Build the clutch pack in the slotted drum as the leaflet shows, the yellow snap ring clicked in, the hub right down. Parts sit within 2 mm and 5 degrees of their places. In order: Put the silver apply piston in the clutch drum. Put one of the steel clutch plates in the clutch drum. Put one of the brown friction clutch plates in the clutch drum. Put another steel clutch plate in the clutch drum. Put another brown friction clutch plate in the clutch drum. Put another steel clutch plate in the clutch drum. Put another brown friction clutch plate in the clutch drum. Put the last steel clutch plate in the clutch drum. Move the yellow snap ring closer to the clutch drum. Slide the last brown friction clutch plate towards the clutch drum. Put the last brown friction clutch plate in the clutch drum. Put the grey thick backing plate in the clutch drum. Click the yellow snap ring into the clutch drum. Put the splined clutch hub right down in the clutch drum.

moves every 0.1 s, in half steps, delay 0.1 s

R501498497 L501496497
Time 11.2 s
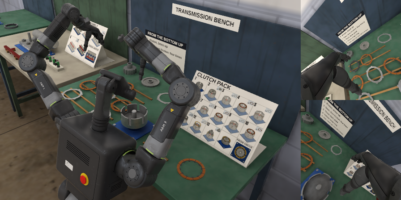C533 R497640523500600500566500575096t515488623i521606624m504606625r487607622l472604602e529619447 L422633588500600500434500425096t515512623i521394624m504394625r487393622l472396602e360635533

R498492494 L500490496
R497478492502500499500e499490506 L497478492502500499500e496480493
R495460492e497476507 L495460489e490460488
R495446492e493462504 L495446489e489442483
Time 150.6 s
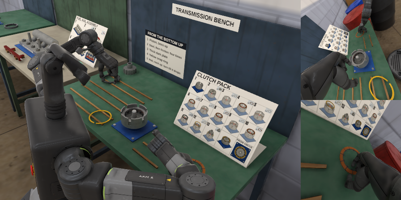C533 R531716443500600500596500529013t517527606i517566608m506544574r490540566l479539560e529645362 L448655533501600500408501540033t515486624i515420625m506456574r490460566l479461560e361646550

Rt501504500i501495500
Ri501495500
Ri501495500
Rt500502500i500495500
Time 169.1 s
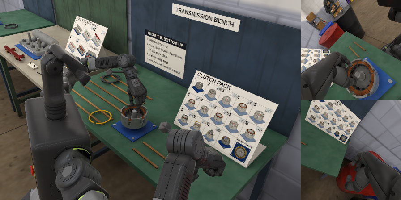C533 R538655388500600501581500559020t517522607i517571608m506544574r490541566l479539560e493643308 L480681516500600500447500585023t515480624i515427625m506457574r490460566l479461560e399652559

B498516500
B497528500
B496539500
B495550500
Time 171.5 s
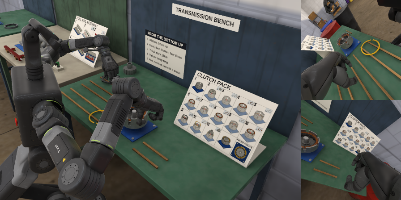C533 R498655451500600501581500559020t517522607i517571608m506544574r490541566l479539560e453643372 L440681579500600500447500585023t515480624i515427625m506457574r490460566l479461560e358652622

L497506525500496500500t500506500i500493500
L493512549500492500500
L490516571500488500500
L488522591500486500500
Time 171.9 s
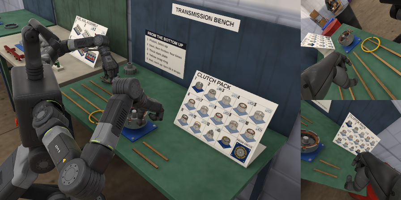C533 R498655451500600501581500559020t517522607i517571608m506544574r490541566l479539560e453643372 L439683588500600500443500582031t515485624i515421625m506457574r490460566l479461560e354653622

L488526601500484500500
L486528607500482500500
L486528607502482501500
L488526609503484499500
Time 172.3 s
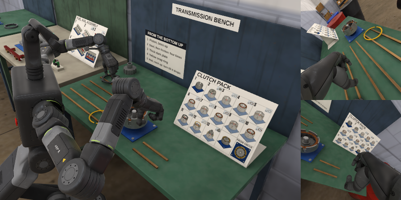C533 R498655451500600501581500559020t517522607i517571608m506544574r490541566l479539560e453643372 L436689609500600499434500575032t515485624i515421625m506457574r490460566l479461560e348654621

L489528607503484499500
L489526604501482498500e496500499
L488528599500482500500e506498502
L491528584502486501500
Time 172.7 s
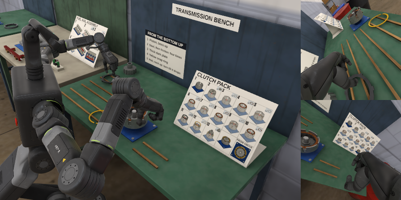C533 R498655451500600501581500559020t517522607i517571608m506544574r490541566l479539560e453643372 L433695631500600499425501566032t515485624i515421625m506457574r490460566l479461560e347654621

L493530563502490501500
L497526537
L499520516
L501512503
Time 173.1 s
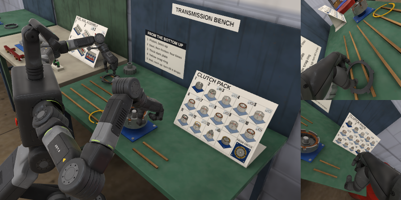C533 R498655451500600501581500559020t517522607i517571608m506544574r490541566l479539560e453643372 L432701640500600499422500563032t515485624i515421625m506457574r490460566l479461560e349655622

hold
hold
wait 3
L501496498
hold
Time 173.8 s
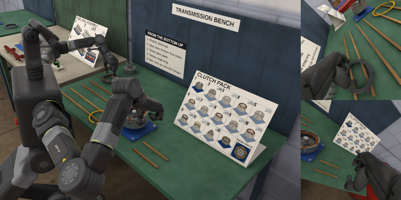C533 R498655451500600501581500559020t517522607i517571608m506544574r490541566l479539560e453643372 L432701640500600500422500563032t515485624i515421625m506457574r490460566l479461560e349656622

hold
L499498497
hold
L500500500
L500510500
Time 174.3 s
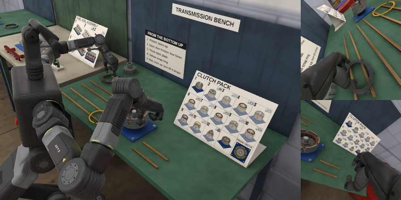C533 R498655451500600501581500559020t517522607i517571608m506544574r490541566l479539560e453643372 L433701640500600500422500563032t515485624i515421625m506457574r490460566l479461560e349656622

L498520499
L498534499
L498542499
L500538500
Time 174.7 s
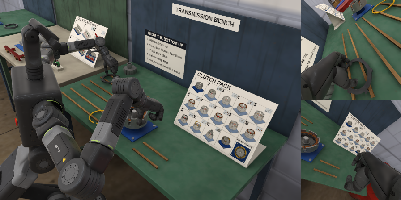C533 R498655451500600501581500559020t517522607i517571608m506544574r490541566l479539560e453643372 L432708640500600500422500563032t515485624i515421625m506457574r490460566l479461560e349657621

L500524500
L500512500
hold
hold
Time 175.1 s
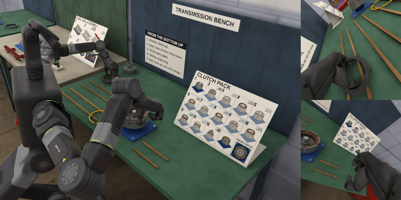C533 R498655451500600501581500559020t517522607i517571608m506544574r490541566l479539560e453643372 L432711640500600500422500563032t515486624i515421625m506457574r490460566l479461560e349658621

hold
Li499500500
Lt498517500i499486500m499503490r500503492l500501495
Lt496526498i498485499
Lt495528496i498478497
Lt496527493i498478496m500501497
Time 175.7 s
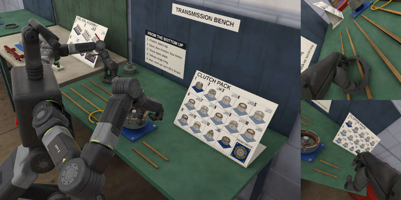C533 R498655451500600501581500559020t517522607i517571608m506544574r490541566l479539560e453643372 L432711640500600500422500563043t512496625i514416626m505459565r490462559l478462555e349658621

Lt497531490i499478496
Lt497535487i500478496
L500500500t497533488i501478496l501500500
Lt494528491i502478497
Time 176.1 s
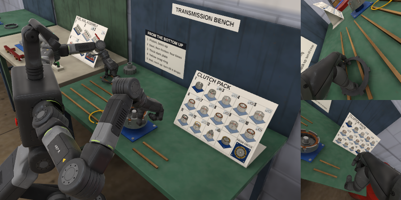C533 R498655451500600501581500559020t517522607i517571608m506544574r490541566l479539560e453643372 L433711640500600499422501563045t510499625i514418626m506460564r490463559l479462555e349658621

Lt490522492i503478497
hold
hold
L499490497
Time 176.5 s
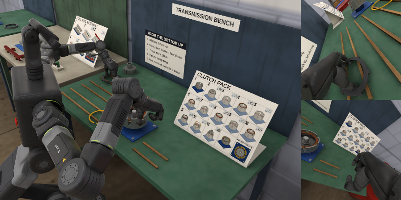C533 R498655451500600501581500559020t517522607i517571608m506544574r490541566l479539560e453643372 L432711640500600499422501562044t504498625i515417626m506460564r490463559l479462555e349658621

L503478492
L511462474
L518454449501504498500
L529454420501506498500
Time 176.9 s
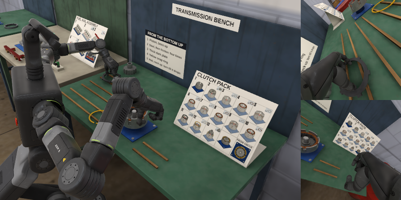C533 R498655452500600500581500559020t517522607i517571608m506544574r490541566l479539560e453643372 L434706635500600500423500563045t503499624i516418626m506460564r490463559l479462555e348657621

L537460401500508500500
L541466392499508502500e513492502
L539470391500508500500
L539470391500508500500
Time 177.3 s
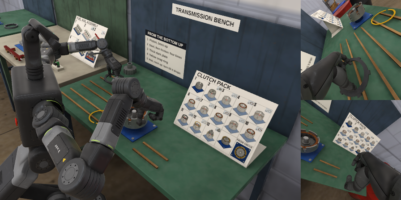C533 R498655451500600501581500559020t517522607i517571608m506544574r490541566l479539560e453643372 L442699614500600500426500567045t503499624i516418626m506460564r490463559l479462554e351655622

L539470391498508499500
L540468389498506499500
L540468389498506499500e553498500
L539470391500508500500e562494499
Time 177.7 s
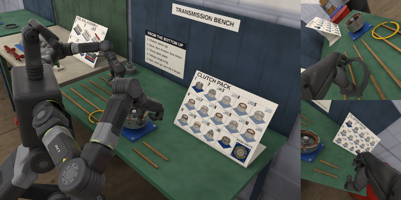C533 R498655451500600501581500559020t517522607i517571608m506544574r490541566l479539560e453643372 L450693592500600500429500571045t503499624i516418626m506460564r490463559l479462554e360656622

L539470391500508500500e571494496
L538470392500508500500e576494492
L539468391498508499500e582492486
L539470391498508499500e586490482
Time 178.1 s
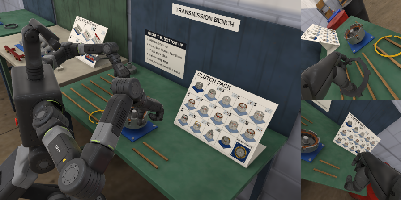C533 R498655451500600501581500559020t517522607i517571608m506544574r490541566l479539560e453643372 L459687569500600500434500575045t503499624i516418626m506460564r490463559l479462554e376654621

L537472390498508499500e588488475
L537474390500508500500
L539478391500508500500
L539486391498508499500
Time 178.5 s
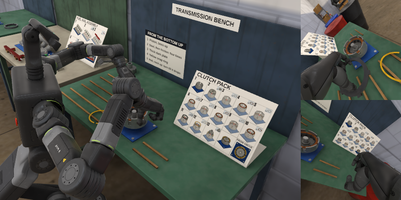C533 R498655451500600501581500559020t517522607i517571608m506544574r490541566l479539560e453643372 L467683547499600500438500579045t503499624i516418626m506460564r490463559l479462554e395652614

L537488390499508497500
L537490394499506497500e583484443
L532492401498506499500e573484444
L528498417498506499500
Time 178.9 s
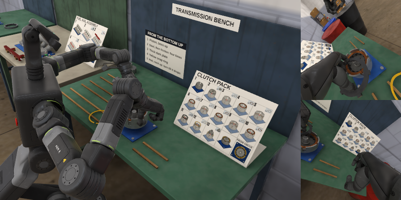C533 R498655451500600501581500559020t517522607i517571608m506544574r490541566l479539560e453643372 L475682525500600499442500582045t503499624i516418626m506460564r490463559l479462554e413650603

L520504439
L512508462
L503510482
L499506494
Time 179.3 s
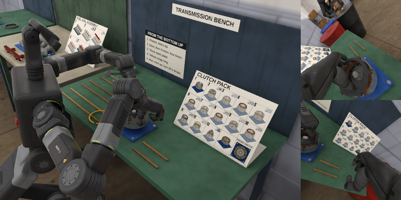C533 R498655451500600501581500559020t517522607i517571608m506544574r490541566l479539560e453643372 L479684515500600499444501583045t503499624i516418626m506460564r490463559l479462554e419650597

hold
hold
hold
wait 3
L495496504
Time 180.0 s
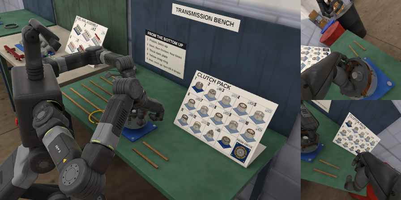C533 R498655451500600501581500559020t517522607i517571608m506544574r490541566l479539560e453643372 L479684515500600499444501583045t503499624i516418626m506460564r490463559l479462554e419651596

hold
hold
L497496501500502500500
hold
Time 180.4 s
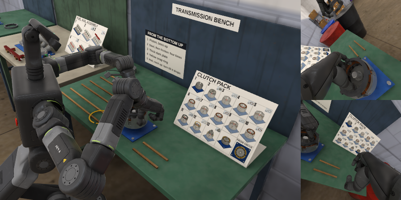C533 R498655451500600501581500559020t517522607i517571608m506544574r490541566l479539560e453643372 L479684515500600499444501583045t503499624i516418626m506460564r490463559l479462554e419651597

L497498501
L496498502498496499500
L496500502497494498500
L496502502495492497500
